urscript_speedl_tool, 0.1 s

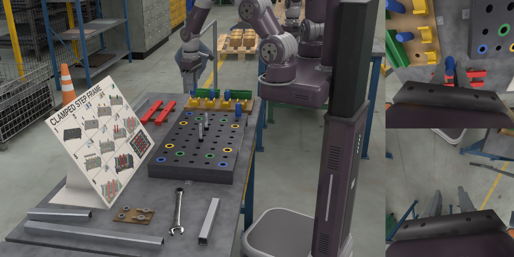R 455 464 1944, 0 100 0, -99 0 -13, 40. L -20 534 1646, 1 100 0, -47 1 -88, 24. Base. Camera 643, -1 40 91, 100 3 0

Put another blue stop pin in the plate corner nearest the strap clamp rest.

speedl(in_tool([0.000, 0.000, 0.000, 0.00, 0.00, 0.00]), a=5) # right
rq_move(147) # right
speedl(in_tool([0.071, 0.203, -0.017, 0.00, 0.00, 0.00]), a=5) # left
rq_move(216) # left
set_base([0.000, 0.000, 0.00])
